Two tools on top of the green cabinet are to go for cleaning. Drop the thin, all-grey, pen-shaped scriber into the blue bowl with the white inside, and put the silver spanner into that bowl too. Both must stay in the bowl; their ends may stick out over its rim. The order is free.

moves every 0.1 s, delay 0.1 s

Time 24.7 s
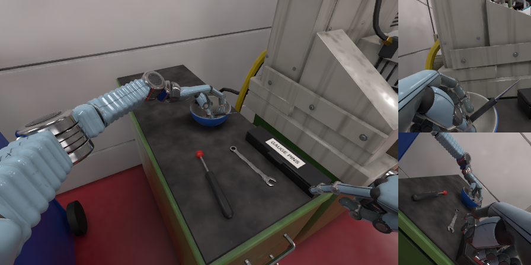C541 R573588290503599512447491584000t534619586i532667627m506563569r491558563l479558557e615566187 L516602393543585470428512431023t516431628i526391627m507391627r491437566l479440559e435563316

Lr500500503
Lr500500503l501500502
Lt500501500
Lr500500502
hold
L500498500
L498489501
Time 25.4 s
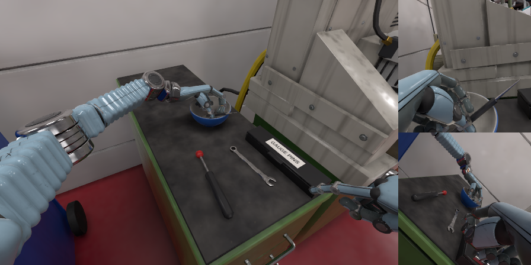C541 R573588291503599512447491584000t534619586i532667627m506563569r491558563l479558557e615566187 L516602393543585470428512431023t516431627i526391627m507391627r491437571l479440563e435563316

L496479502501500500500
L495466501501500501500
L495459498502500503500t500506500i500494500m500494500
L502464485504501507500
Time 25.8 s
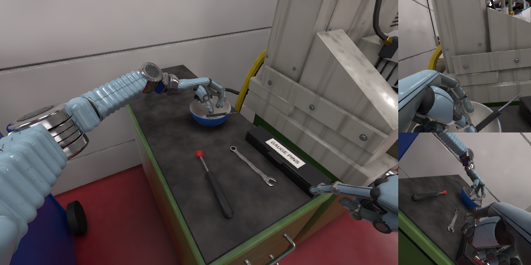C541 R573588290503599512447491584000t534619586i532667627m506563569r491558563l479558557e615566187 L514594393543586471428512431024t516431627i526391627m507391627r491437571l479440563e433558317

L509476472507501511500e475466497
L512489466508501514500e478467495
L513499463508502514500e486473496
L515507463508502514500
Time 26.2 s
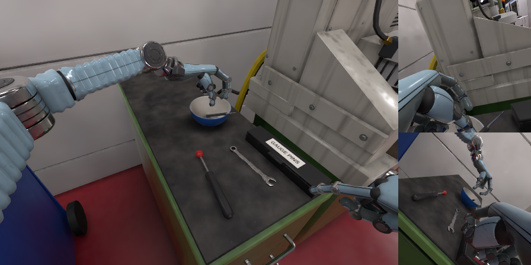C541 R573588291503599512447491584000t534619586i532667627m506563569r491558563l479558557e615566187 L516583384528594479426507433036t516437627i526385627m507385627r491437571l479440563e423545315

L515512463508502514500
L514517463508501514500
L513523466508501513500
L510532476506501509500
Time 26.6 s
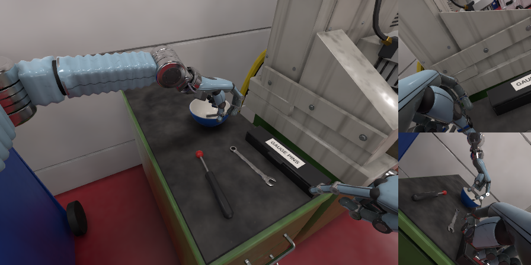C541 R573588291503599512447491584000t534619586i532667627m506563569r491558563l479558557e615566187 L521589368507599492424500435036t516437627i526385627m507385627r491437571l479440563e422537315

L506540486503501505500
R500500500 L503534494501501502500
L500522498
L500511499
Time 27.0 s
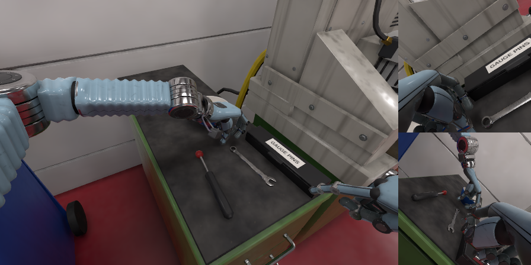C541 R573588290503599512447491584000t534619586i532667627m506563569r491558563l479558557e615566187 L524604361498600498424497435036t516437627i526385627m507385627r491437571l479440563e425544316

hold
hold
hold
L503502499500502501500
L507505497500505501500
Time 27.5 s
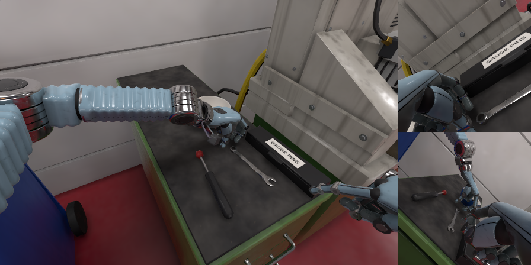C541 R573588291503599512447491584000t534619586i532667627m506563569r491558563l479558557e615567187 L524607361498600498424497436036t516437627i526385627m507385627r491437571l479440563e425546316

L509506496500507500500
L508506497500506500500
L504506498500503500500
L501506499500501500500
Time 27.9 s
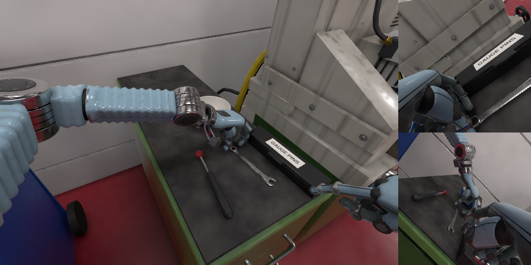C541 R573588290503599512447491584000t534619586i532667627m506563569r491558563l479558557e615567187 L527609360497600498418496442036t516437627i526385627m507385627r491437571l479440563e427547317

L500507499
L500507500
L500505500
L499503500
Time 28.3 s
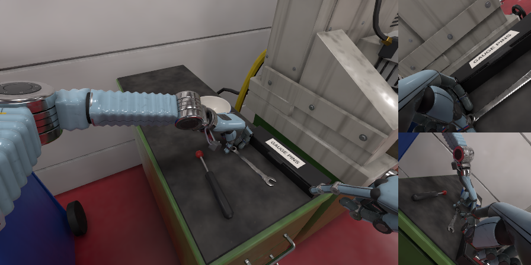C541 R573588290503599512447491584000t534619586i532667627m506563569r491558563l479558557e615567187 L528612360497600498418496443036t516437627i526385627m507385627r491437571l479440563e428549317

hold
L499503500i500499501
Lt500497499i500505501m500505500
hold
Lt500496499m500505500
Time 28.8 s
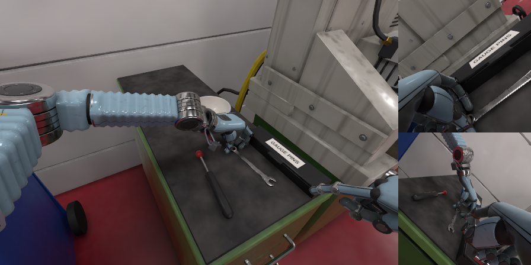C541 R573588291503599512447491584000t534619586i532667627m506563569r491558563l479558557e615567187 L528612360497600498418497443032t516436627i526387627m507387627r491437571l479440563e428549317

Lt500495501i500505500m500505500
Lt500495500i500505500m500505500
Lt500495500i500505500m500505500
Lt500496499i500505501m500505500
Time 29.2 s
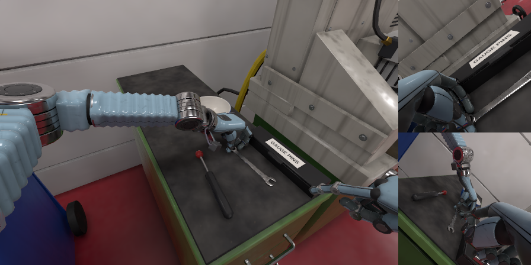C541 R573588291503599512447491584000t534619586i532667627m506563569r491558563l479558557e615567187 L528612360497600498418497443021t516430627i526392627m507394627r491437571l479440563e428549317

Li499505501m500505500
Lt500498500i499505501m500505500
Lt500502502i499500500m500505500
Lt500503502m500505500
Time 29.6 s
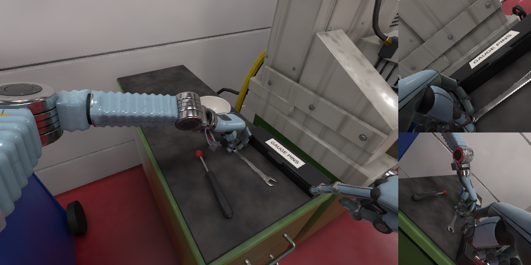C541 R573588291503599512447491584000t534619586i532667627m506563569r491558563l479558557e615567187 L528612360497600498418497443014t516428627i526396627m507399627r491437571l479440563e428549317

Li500499500m500505500
Lm500505500
Lt500499500i500501500m500500499
Lt500495499i500503500m500500499r499500497l501499497
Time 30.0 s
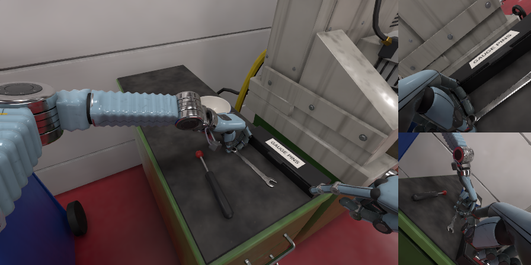C541 R573588291503599512447491584000t534619586i532667627m506563569r491558563l479558557e615567187 L528612360497600498418496443013t516430628i525395627m507405628r491437571l479440563e428549317

Lt500492498i499504499m500501498r500501496l501500496
hold
Lt500494497i499504499m500503499r500500496l501500496
L499503500r499500496
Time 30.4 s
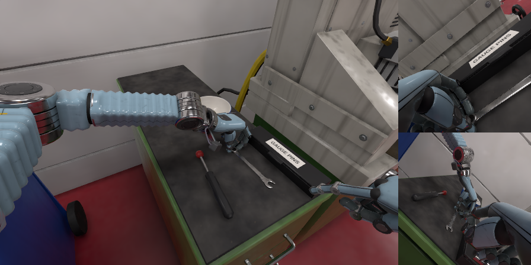C541 R573588291503599512447491584000t534619586i532667627m506563569r491558563l479558557e615567187 L528612360497600498418496443010t516427628i525396627m507405626r491438568l480440559e428549317

Lr499500496l501500497
Lt501493497i500507500m500505500r499500496l500500497
L500500500r500500496l500500497
hold
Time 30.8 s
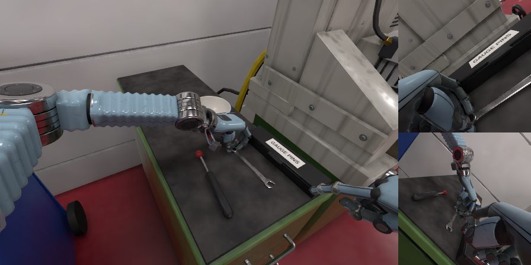C541 R573588290503599512447491584000t534619586i532667627m506563569r491558563l479558557e615567187 L528612360497600498418496443008t516426626i526397627m507407626r491438563l479439555e428549317

Lt501493497i499506499r500499497l501499497
hold
L500500500
Lr499498498l500499498
